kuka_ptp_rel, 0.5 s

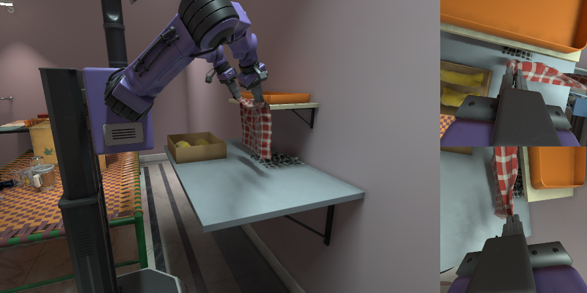R joints 140 47 59 114 -57 -61 -18, 531 -108 1137, 50 34 -80, 85 0 53, 2. L joints 139 33 62 107 -57 -82 93, 539 101 1137, 52 1 -85, 1 -100 0, 10. Torso joints 741. Base. Camera 57 -903 1191, 36 90 -26, 93 -37 -1

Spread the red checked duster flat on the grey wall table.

R: PTP_REL {A1 -6.81, A2 -0.79, A3 -2.41, A4 0.18, A5 -9.86, A6 6.94, A7 0.89}
R: GRIP(1.9)
L: PTP_REL {A1 -6.34, A2 -0.87, A3 -2.61, A4 0.88, A5 -9.77, A6 5.88, A7 2.37}
L: GRIP(1.1)
SET_torso({t1 -0.9})
